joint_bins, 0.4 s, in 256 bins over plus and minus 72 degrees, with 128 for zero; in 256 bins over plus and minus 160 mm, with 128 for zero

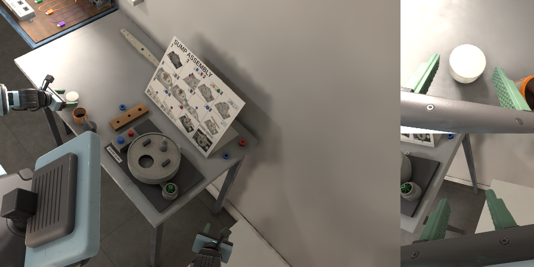R joints 109 76 -61 116 -95 58 12, 562 -325 1037, 67 37 -64, 49 -87 1, 52. L joints 91 94 -76 115 -131 36 49, 522 520 877, 75 8 -66, 9 -100 -1, 77. Torso joints 357. Base. Camera 143 -494 2271, 43 33 -84, 74 -66 12

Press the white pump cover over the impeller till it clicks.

128 128 128 128 128 128 128 120 127 123 128 123 128 127 127 178 128 128 128 128
